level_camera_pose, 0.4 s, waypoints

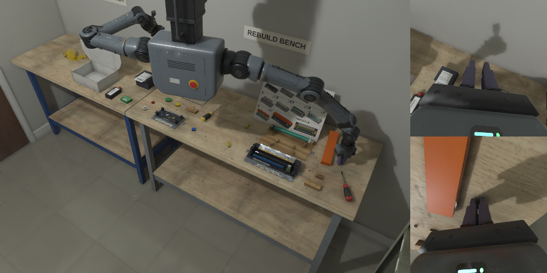R 720 1310 1217, 0 100 0, 100 0 8, 8. L -288 893 1951, 25 64 72, 94 0 -33, 18. Base. Camera 1316, -1 67 74, 100 2 0
R680827554500600500600500508008 L428723738525564572594500467018 B500500500

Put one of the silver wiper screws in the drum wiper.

R680825554500600500600500508005 L428723738526565572594500466018
